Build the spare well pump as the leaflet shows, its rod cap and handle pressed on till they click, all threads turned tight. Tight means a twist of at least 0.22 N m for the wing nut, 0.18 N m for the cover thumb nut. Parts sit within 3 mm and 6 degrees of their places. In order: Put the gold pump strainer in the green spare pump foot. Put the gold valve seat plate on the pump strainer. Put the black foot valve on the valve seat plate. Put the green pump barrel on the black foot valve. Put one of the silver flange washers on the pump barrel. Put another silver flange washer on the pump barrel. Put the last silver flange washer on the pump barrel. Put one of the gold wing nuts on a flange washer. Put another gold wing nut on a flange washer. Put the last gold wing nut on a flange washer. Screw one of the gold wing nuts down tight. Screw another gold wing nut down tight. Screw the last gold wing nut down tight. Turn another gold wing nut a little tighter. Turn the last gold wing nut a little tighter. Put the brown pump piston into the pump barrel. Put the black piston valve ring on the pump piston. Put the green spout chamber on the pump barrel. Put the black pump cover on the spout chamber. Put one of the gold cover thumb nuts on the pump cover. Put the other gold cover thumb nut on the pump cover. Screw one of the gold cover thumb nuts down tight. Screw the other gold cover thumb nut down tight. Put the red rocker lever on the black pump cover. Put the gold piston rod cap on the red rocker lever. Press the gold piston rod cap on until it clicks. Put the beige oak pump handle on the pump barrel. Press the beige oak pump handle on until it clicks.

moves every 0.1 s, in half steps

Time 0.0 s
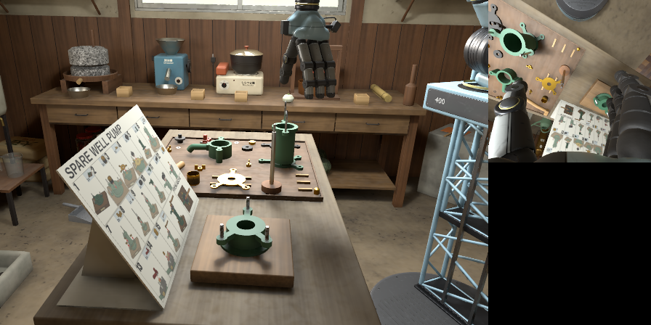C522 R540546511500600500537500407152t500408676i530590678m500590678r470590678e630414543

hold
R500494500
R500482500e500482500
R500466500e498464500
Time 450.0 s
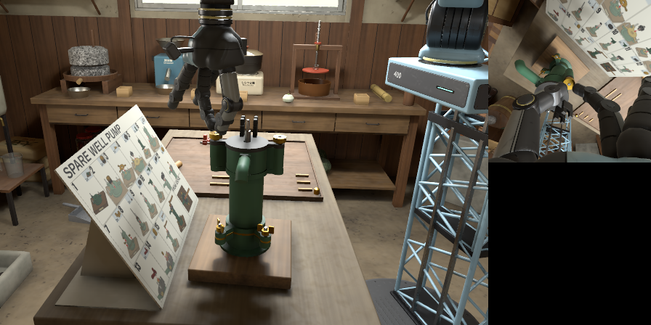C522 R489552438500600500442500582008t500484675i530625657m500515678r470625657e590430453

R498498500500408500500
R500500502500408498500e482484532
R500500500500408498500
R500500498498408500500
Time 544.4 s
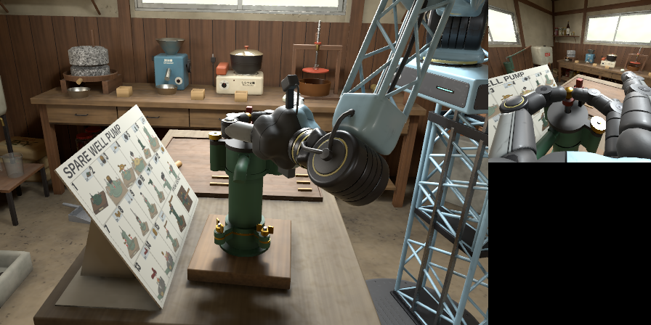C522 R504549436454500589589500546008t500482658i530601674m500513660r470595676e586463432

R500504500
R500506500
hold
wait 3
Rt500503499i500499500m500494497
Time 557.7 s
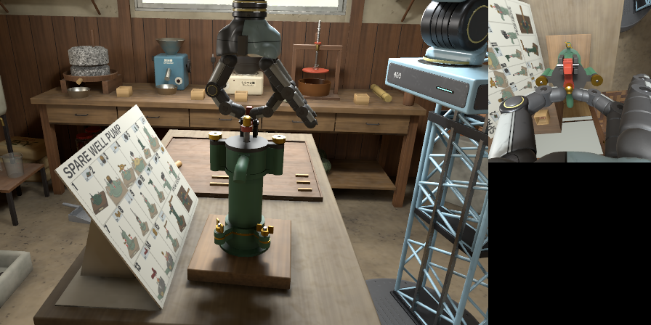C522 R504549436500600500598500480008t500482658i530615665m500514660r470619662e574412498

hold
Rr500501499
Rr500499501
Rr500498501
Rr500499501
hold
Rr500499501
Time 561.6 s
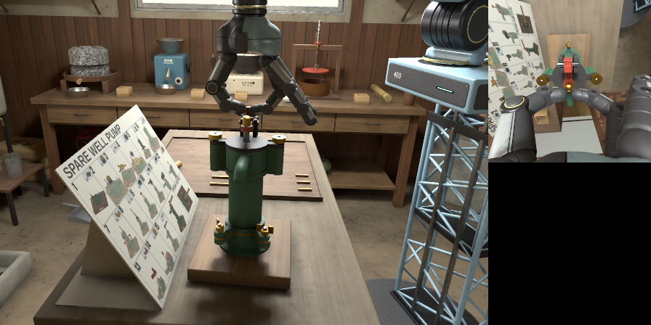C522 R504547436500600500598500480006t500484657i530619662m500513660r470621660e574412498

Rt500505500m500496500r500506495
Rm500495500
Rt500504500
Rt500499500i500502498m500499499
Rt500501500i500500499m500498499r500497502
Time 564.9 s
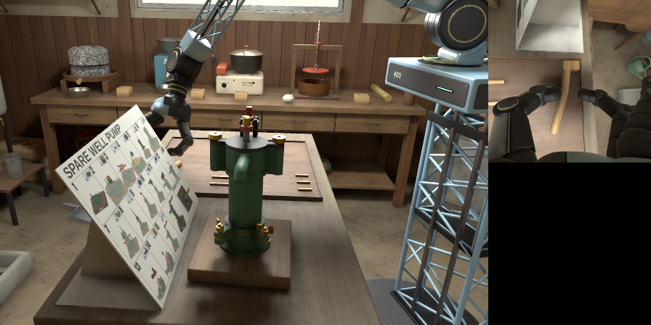C522 R443604526478584450403484516028t500473658i530625656m500524660r470625657e531458548

R504542496500508502500
R503518494
hold
R502502498
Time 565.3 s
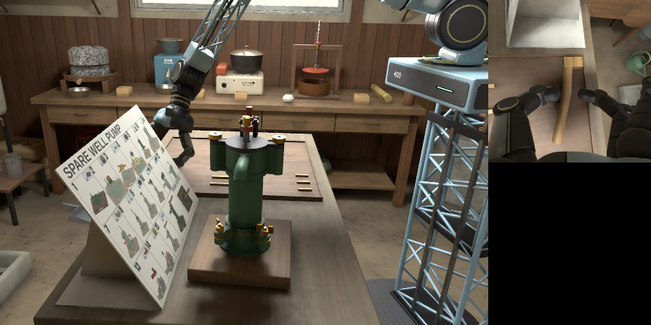C522 R443610526475583451403483519028t500473658i530625656m500524660r470625657e529461550

hold
R500500500
hold
hold
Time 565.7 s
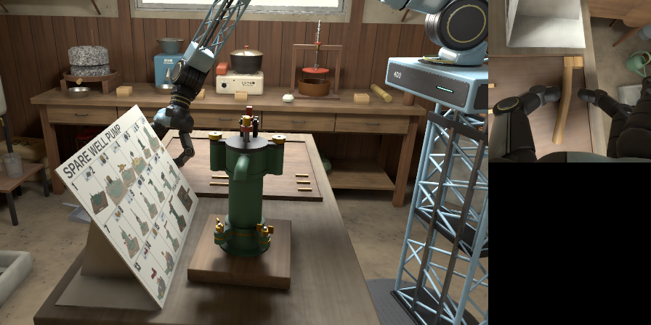C522 R443610526475583451403483519028t500473658i530625656m500524660r470625657e529461550

R498522498498500502500
R494544495498500504500
R496548500e487540511
R500536500e490530503
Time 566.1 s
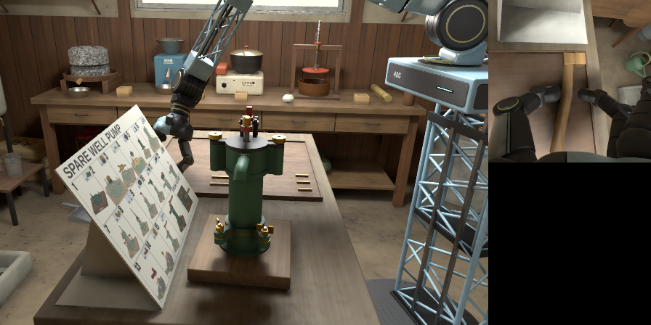C522 R442617525474583450404482519028t500473658i530625656m500524660r470625657e527467552

R502518498e496514502
Re498506502
hold
hold
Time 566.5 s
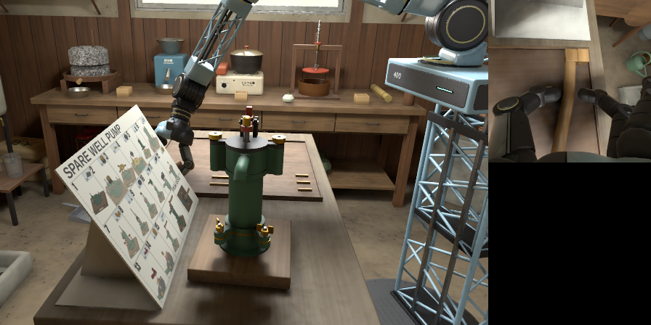C522 R443620525474582450404482519028t500473658i530625656m500524660r470625657e527469552

Rt500502500m500498500
Rt500506500m500494500
Rt500509500m500491500
Rt500510500m500495500
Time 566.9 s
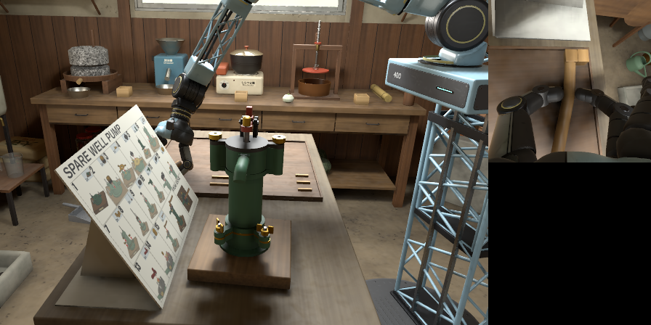C522 R443620525474583450404481519018t500478658i530625656m500519660r470625657e527469552

Rt500503500m500495500
Rt500499498i500499501m500495497r500499501
Rt500502496i500496504m500487493r500494505
Rt500508494i500493506m500482489r500493506
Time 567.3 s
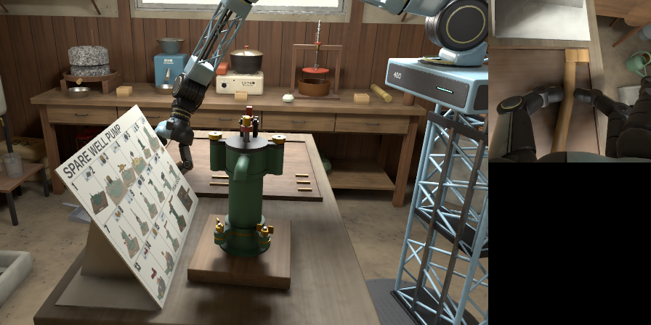C522 R443620525474583450404481519015t500479658i530624658m500517660r470623658e527469552

R500498498t500510494i500492506m500483490r500492506
R500490500i500492506m500483491r500492506
R500480500t500507497i500492506m500489495r500492506
R500472500t500506497i500492505m500491496r500492505
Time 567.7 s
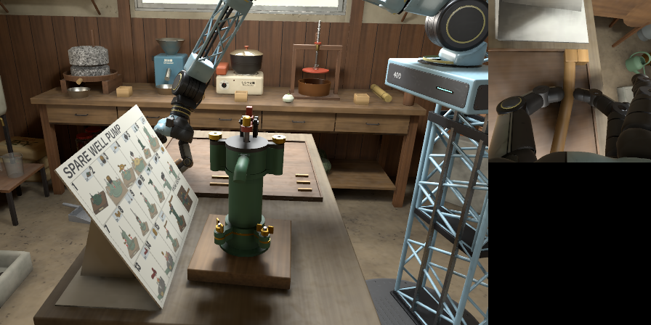C522 R443617525474583450404481519014t500479658i530612666m500516660r470612667e527467552

R500466500i500492505r500492505
R500460500t500507497i500492505m500489495r500492505
R500458500t500508496i500492505m500487494r500492505
R500472500t500509495i500492505m500485492r500492505
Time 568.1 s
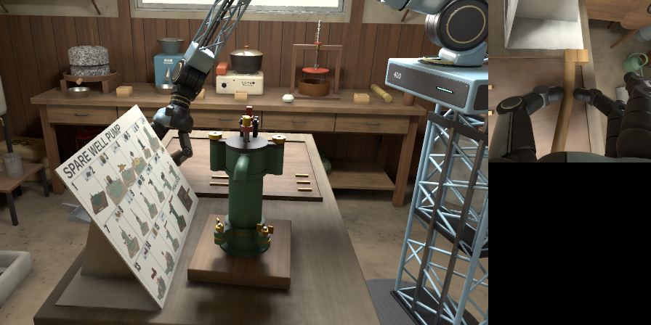C522 R442609525474582450404481519014t500479658i530602672m500516661r470602673e530461551

Rt500510494i500491504m500484490r500494503
Rt500512493i500494503m500482489
Ri500496502m500481489
R500494500r500498501
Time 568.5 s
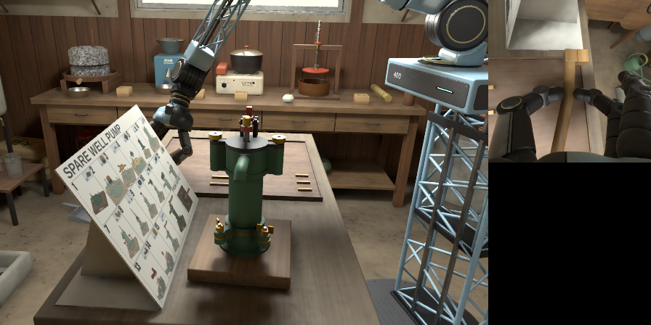C522 R443608525474583450404481519014t500479658i530595676m500516661r470597676e530460551

R500470500500500496500r500497501
R500440500501500492500
R498410500502500486500e518450450
R498394500505500478500
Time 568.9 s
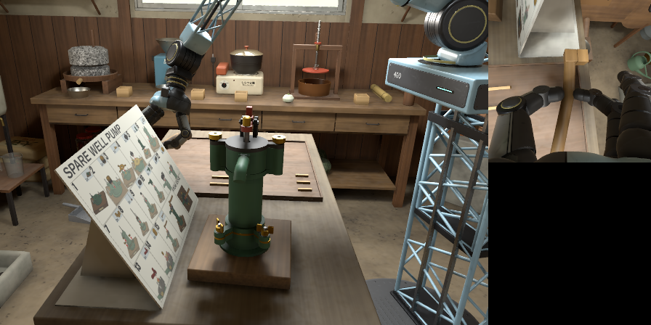C522 R443594525480585450403489520014t500479658i530595677m500516661r470594677e533453545

R496382498505502472500
R496378498504502468500
R496374500504502466500
R496376500504502464500
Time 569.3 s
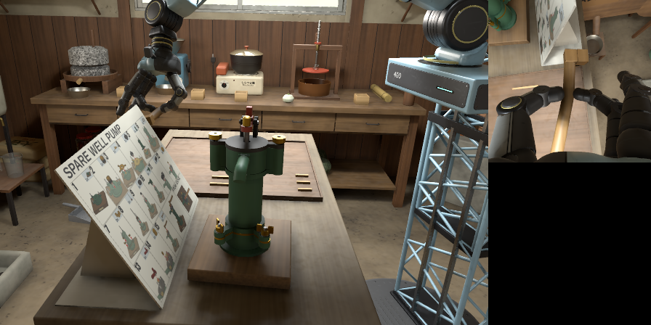C522 R442571525497588453403508521014t500479658i530595677m500516661r470594677e537445535

R498376496502502462500e497506477
R505378491501502460500
R519386476501504458500
R535394462499504458500
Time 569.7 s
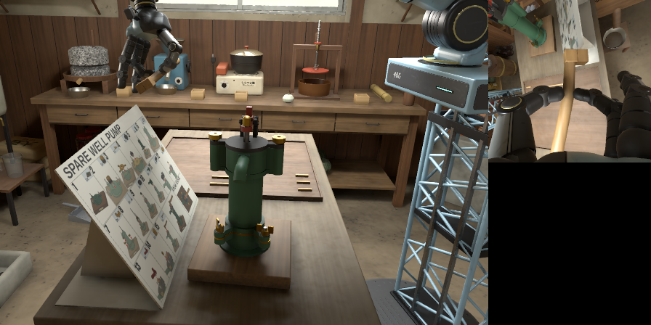C522 R446542522523586454411538525014t500479658i530595677m500516661r470594677e536445531

R553410444497502457500
R566428431495502457500
R575448424495502455500
R582460421495502455500
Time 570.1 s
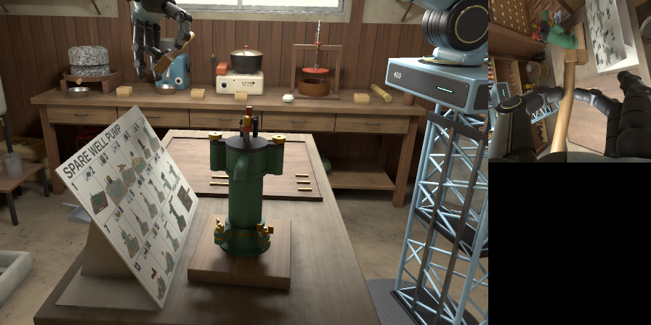C522 R461527507547573451427564526014t500479658i530595677m500516661r470594677e538444527

R584466417493502457500e508490467
R584468417491504459500e512488467
R584468417490504461500
R584468419490502461500
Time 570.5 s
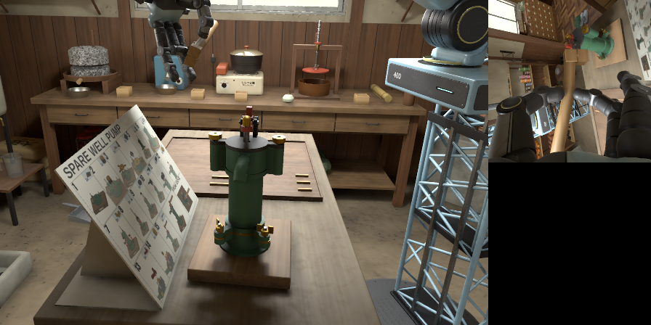C522 R479519489564554446450583524014t500479658i530595677m500516661r470594677e541440520

R586468417490502463500
R584474417490502465500e519476488
R586492417490502469500e512478517
R581518423489502471500e501492526
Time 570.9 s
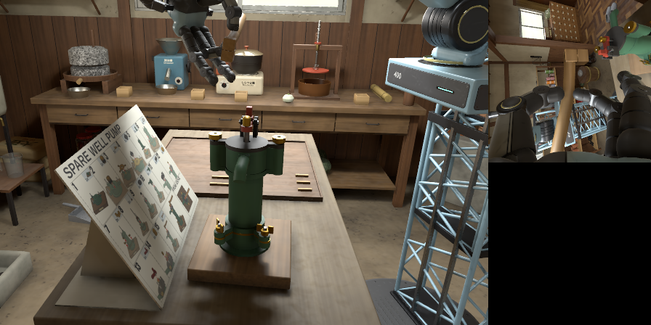C522 R498516471574533442472594518014t500479658i530595677m500516661r470594677e545434518

R563554441491502475500e480520532
R543584457492502479500e463546542
R523584478e462550534
R509566495e474538513
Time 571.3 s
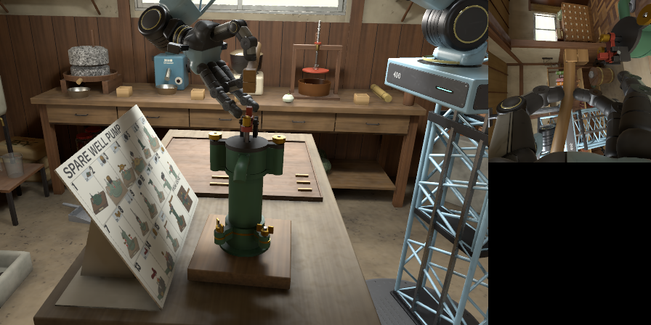C522 R506531463577521440484598514014t500479658i530595677m500516661r470594677e539441525

R504538498
R502520496500502500500
Rt500511494m500483490
R500502502t500507496i500499500m500489494r500499500
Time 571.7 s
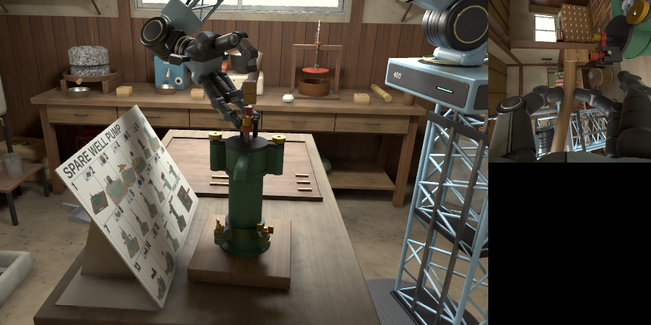C522 R506535463577521439484598514014t500479658i530594677m500516661r470594677e537445525

Rt500506497m500491495
hold
Rr500501500
Ri500501500
R500500500
R498504498
R498508496
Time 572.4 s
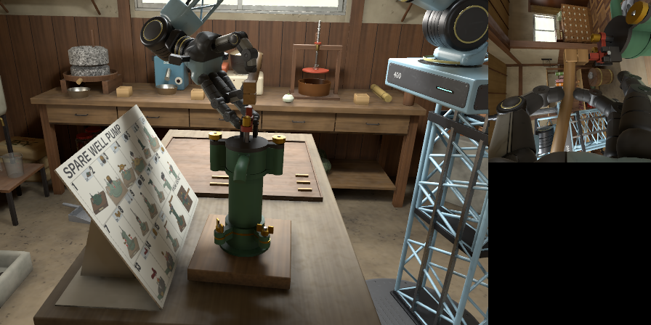C522 R506535463577521439484598514014t500479658i530595677m500516661r470594677e537445525

R500508498498498502500
R500508500
R500506500500500500500
R500506500
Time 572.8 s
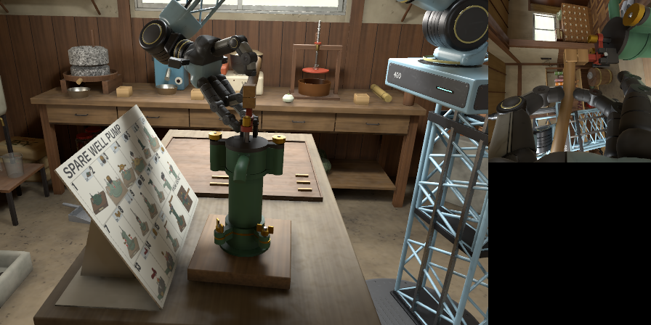C522 R506537462577521440483598513014t500479658i530594677m500516661r470594677e536446525

R502506500
R502506500
hold
hold
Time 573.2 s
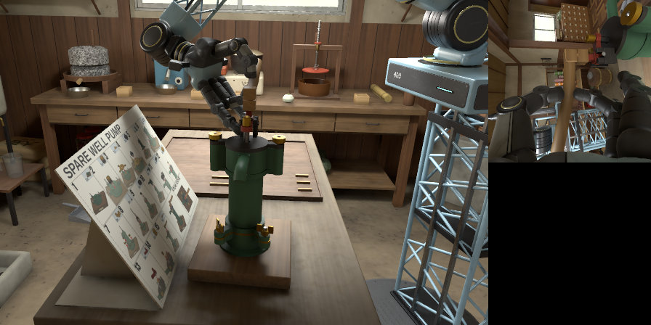C522 R506538462577521440484598513014t500479658i530594677m500516661r470594677e536447525

R500500500
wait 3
R500502502
R500506502
R500508500
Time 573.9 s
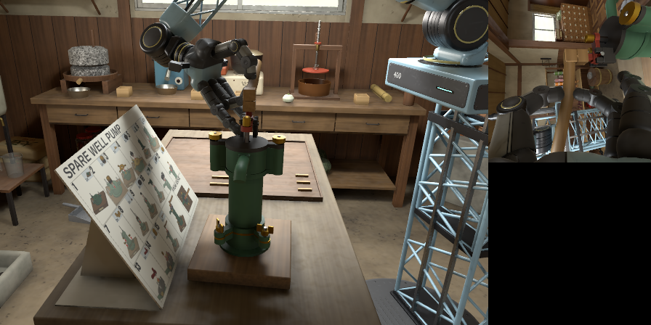C522 R506539462577521440484598513014t500479658i530594677m500516661r470594677e535447525

R500508500
R500508500
R500508500
R500506500
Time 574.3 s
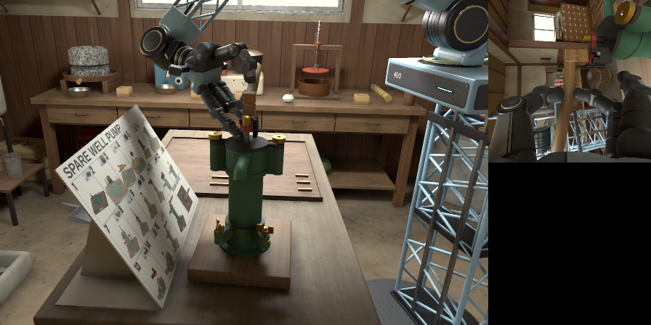C522 R506541462577521440484598513014t500479658i530594677m500516661r470594677e535449525

R500504500
hold
hold
hold
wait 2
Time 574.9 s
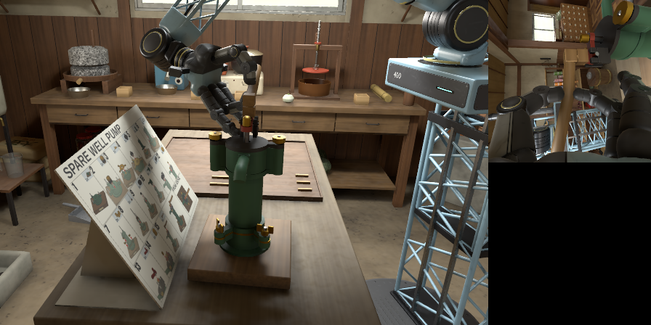C522 R506542462577521440483598513014t500479658i530594677m500516661r470594677e535449525

Rt500505498m500492496
Rt500502499m500497498
Rt500499500m500501500
hold
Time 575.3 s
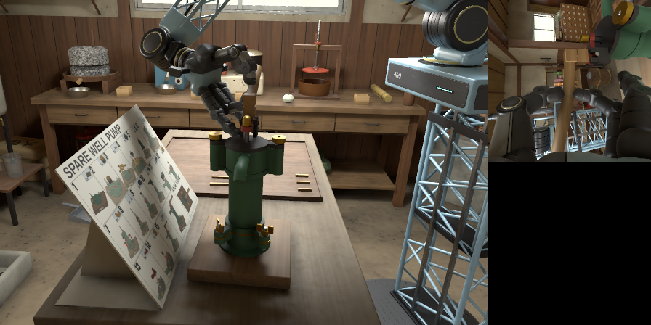C522 R506542462577521440483598513015t500478658i530594677m500517661r470594677e535449525

Rm500501500
Rt500498500m500501500
Rt500497500m500503500
Rt500494500i500511494m500507500r500511494
Rt500492500i500517491m500510500r500519489
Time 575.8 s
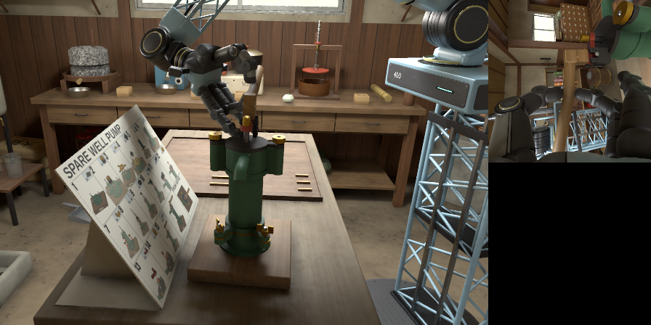C522 R506542462577521440484598513019t500476658i530595676m500519661r470594676e535449525

Rt500493500i500517490m500509499r500520488
Rt500496500i500516489r500518488
Ri500513490m500502500r500513491
Ri500510492r500508494
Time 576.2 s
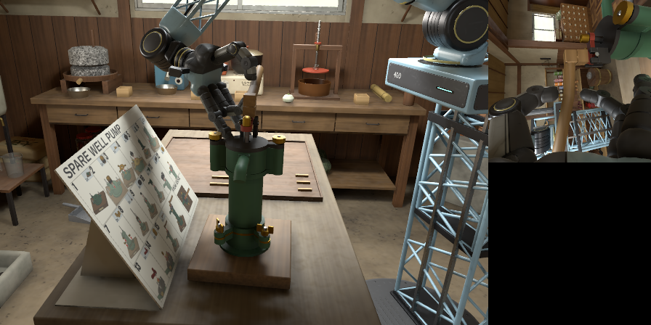C522 R506542462577521440484598513036t500469658i530618662m500528660r470621660e535449525

Ri500506495r500503497
Rr500501499
Rr500502498
Ri500501499r500504496
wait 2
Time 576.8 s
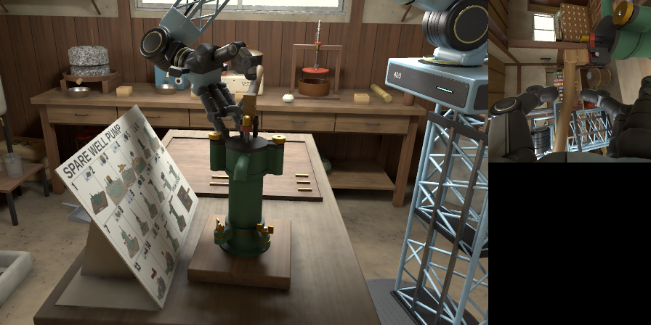C522 R506542462577521440484598513036t500469658i530624657m500529660r470622659e535449525

R482492514t500503500m500497500r500503497
R463482528502498502500t500505500m500495500
R453470525509494513500t500505500m500495500r500503497
R457464507516490522500t500504500m500495500
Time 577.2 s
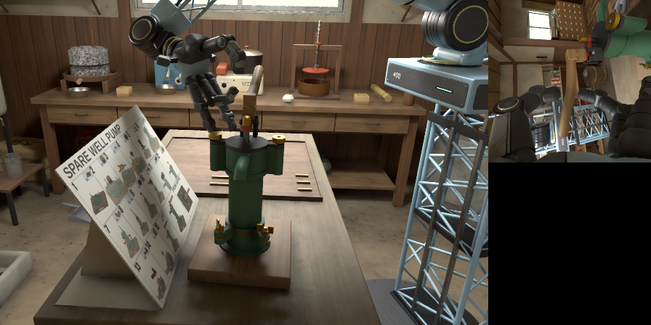C522 R498537467577529443477596517027t500473658i530625657m500524660r470621660e534449526

R478468483522484533500t500503500m500495500
R494478467525480541500t500503500m500495500
R505482460527480545500t500503500m500495500
R509484459527480545500t500504500m500495500
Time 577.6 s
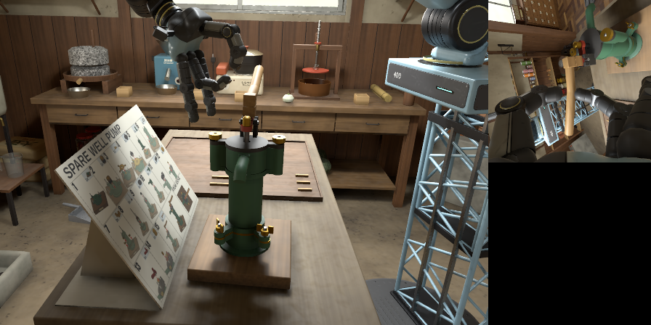C522 R496533461570560462447580529018t500476658i530625657m500518660r470621660e543438515

R513484461523478547500t500504500m500495500
R514484463521478549500t500504500m500495500
R516484466521480549500t500505500m500495500
R520484466518480550500t500505499m500495500
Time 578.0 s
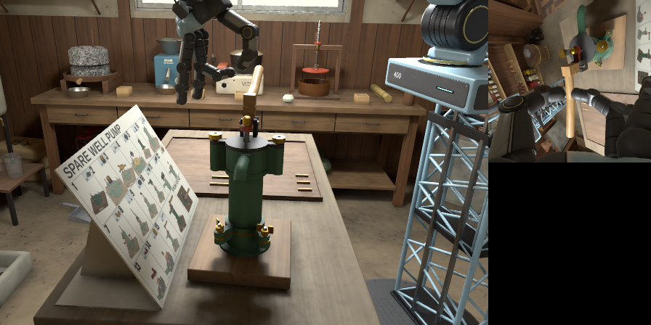C522 R499531453548586482419551529008t500481659i530625657m500512660r470621660e559422504

R522486468516478550500t500505499m500495500
R526488471514478552500t500505499m500495499
R527492473512480552500t500504500m500497500
R529498477510482550500t500504500
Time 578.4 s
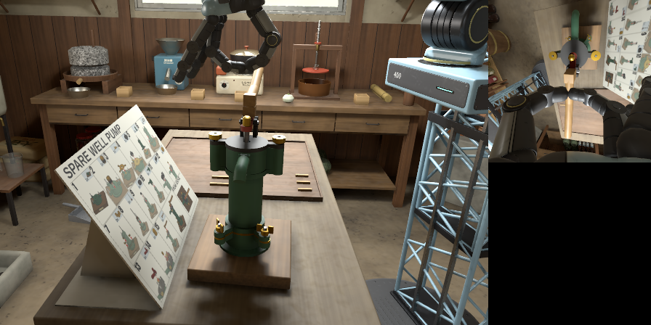C522 R503529447515599497403515519000t500486658i530625657m500507660r470621660e580408499

R522520484508486535500t500505500
R513536491504492521500t500502499
R502534496501496510500t500502498i500497503m500496497r500502498
R502516500i500493506m500496497r500499500
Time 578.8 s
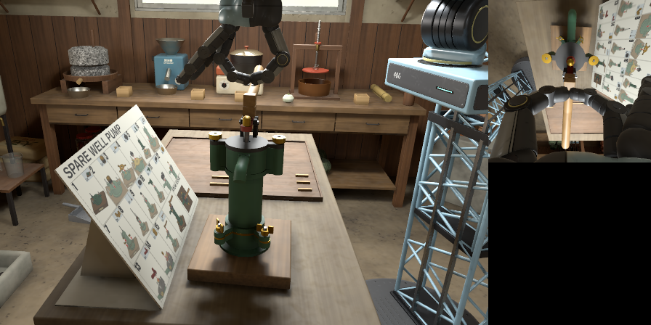C522 R505535446500600500401500513000t500488658i530624658m500507660r470620661e588404496

Ri500493506m500496498r500498501
R502502500i500495504r500499501
Ri500495504
hold
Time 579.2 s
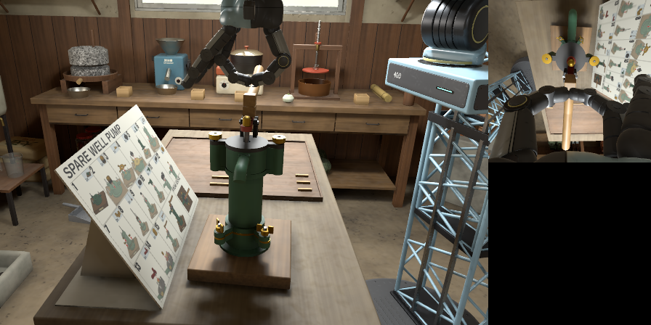C522 R505535446500600500401500513000t500487658i530616664m500507660r470616664e588404496

Ri500496503r500501499
Rt500501499i500498501
R500502502
R500510504i500498501m500497498r500498501
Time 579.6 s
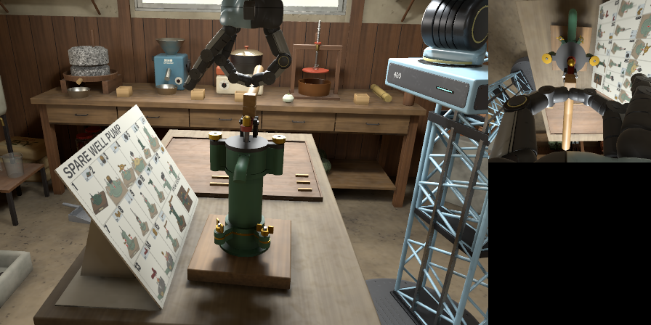C522 R505536446500600500401500513000t500487658i530613666m500507660r470616664e588404496

R498518504i500498502r500497502
R498520504t500501499r500497502
R500516502i500498501m500498499r500496503
R502512500i500502498
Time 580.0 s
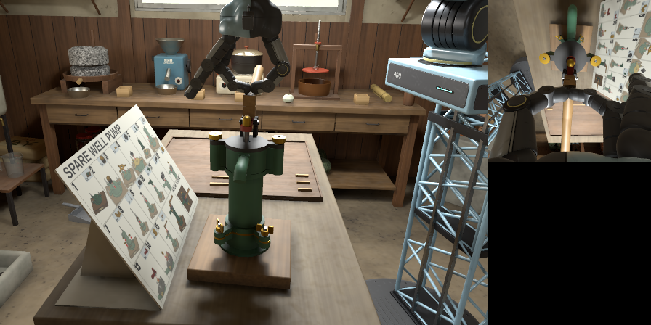C522 R505540446500600500401500513000t500487657i530610668m500507660r470612667e586405496

R500512500i500502498
R500516500t500507496i500501499m500489493r500499500
R500520500t500513492i500496502m500479486r500499500
R500524500t500517490i500492505m500475482r500495503
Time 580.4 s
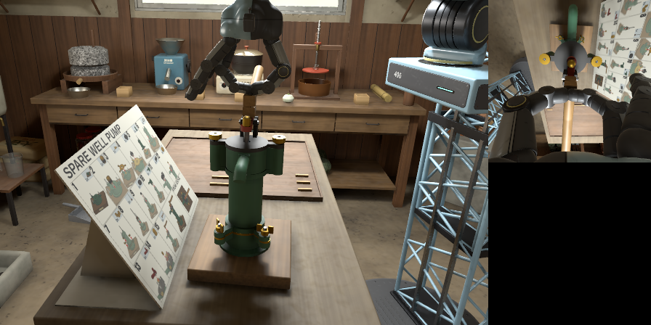C522 R505541446500600499401500513000t500488655i530610668m500505657r470610668e586405495

R498528500t500516492i500492505m500476484r500492505
R498530500i500492505m500476485r500492505
R496534502i500492504r500492504
R496538502502500500500i500493504r500494503
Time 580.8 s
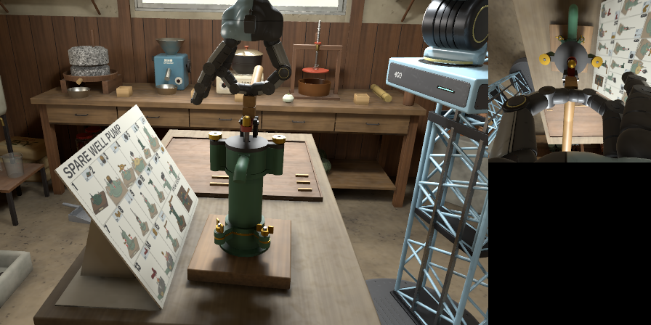C522 R506541446500600499401500513000t500489653i530600674m500505655r470600674e585406495

R496540500i500494503r500495502
R496540500r500496502
Rm500476487
R496540502r500498501
Ri500499500
hold
R496542502
R496544502
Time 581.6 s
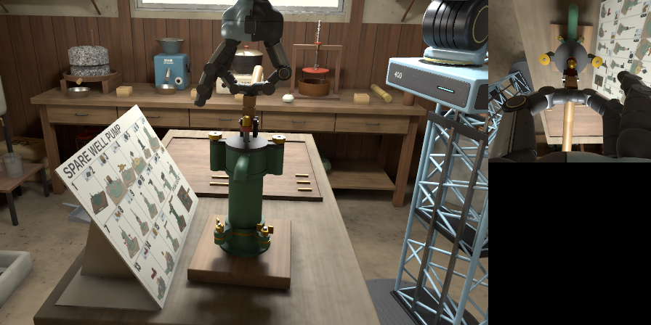C522 R506541446500600499401500513000t500488653i530594676m500505655r470595676e585406495

R496546502
R496548502
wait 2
R496538502m500477488
R496528502t500516495
R496516500
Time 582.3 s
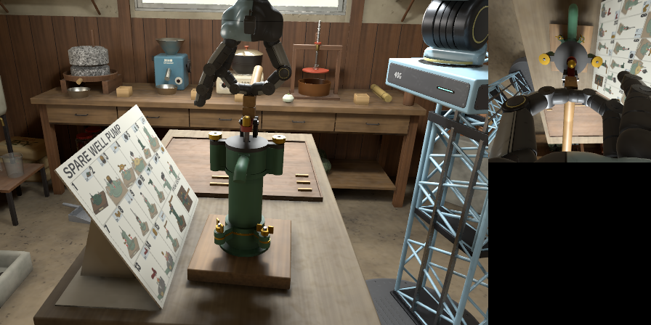C522 R505541446500600500401500513000t500488653i530594676m500504655r470595676e585406495

R498506500m500477487
R496494502
R496486502m500476485
R498480500t500515491m500475483
